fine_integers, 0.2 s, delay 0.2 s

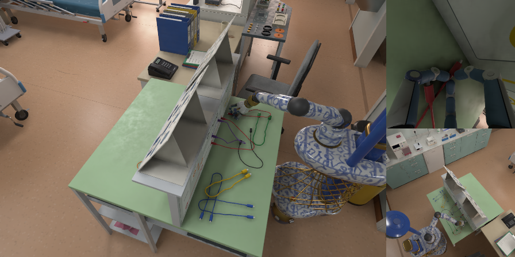R 646 -67 7, 55 -6 -83, 33 -90 28, 11, tips 0 -11 133, 15 8 132, -11 6 133. Base. Camera 529 1120 1185, 21 -62 -75, -95 -32 0
64586,-6722,729,27818,5988,8107,1082,0,-1107,13255,1461,803,13249,-1085,619,13277,0,0,0

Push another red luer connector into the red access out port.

64623,-6720,714,27810,5988,8106,447,0,-1040,13295,1570,865,13256,-438,219,13238,3,14,1
